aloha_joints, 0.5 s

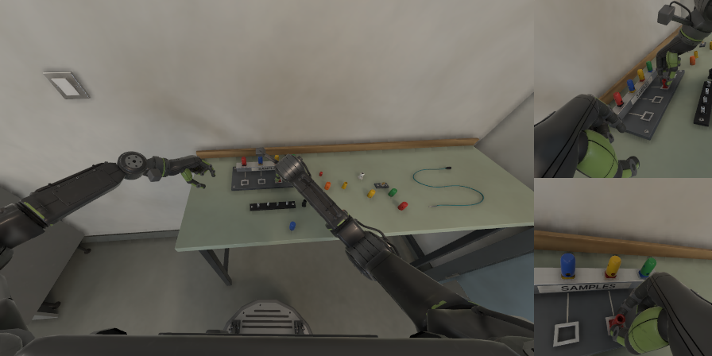R joints 38 8 -42 88 1 -84 75, 584 -43 38, 14 26 -95, 88 -47 1, 3, tips 15 34 124, 16 61 126, 6 44 66, -10 42 59, -22 40 54. L joints 57 62 -71 91 120 -35 -32, 520 220 94, 0 -45 -89, -77 57 -29, 22, tips 15 -21 124, 15 -73 125, 6 -44 74, -10 -40 66, -21 -39 60. Torso joints 472. Base. Camera 102 3 579, 66 0 -75, 1 -100 0
[1.002, 1.088, -1.233, 1.589, 2.102, -0.619, -0.562, 0.23, 0.015, -0.021, 0.124, 0.015, -0.073, 0.125, 0.006, -0.044, 0.074, -0.010, -0.040, 0.066, -0.021, -0.039, 0.060, 0.671, 0.135, -0.737, 1.528, 0.020, -1.459, 1.303, 0.04, 0.015, 0.034, 0.124, 0.016, 0.061, 0.126, 0.006, 0.044, 0.066, -0.010, 0.042, 0.059, -0.022, 0.040, 0.054, 0.472, 0.000, 0.000, 0.000]

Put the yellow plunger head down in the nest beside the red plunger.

[1.002, 1.088, -1.233, 1.589, 2.102, -0.619, -0.563, 0.23, 0.015, -0.021, 0.124, 0.015, -0.073, 0.125, 0.006, -0.044, 0.074, -0.010, -0.041, 0.065, -0.021, -0.039, 0.060, 0.670, 0.135, -0.738, 1.526, 0.020, -1.457, 1.303, 0.28, 0.015, 0.017, 0.124, 0.016, 0.077, 0.125, 0.006, 0.043, 0.071, -0.010, 0.042, 0.061, -0.022, 0.040, 0.056, 0.472, 0.000, 0.000, 0.000]
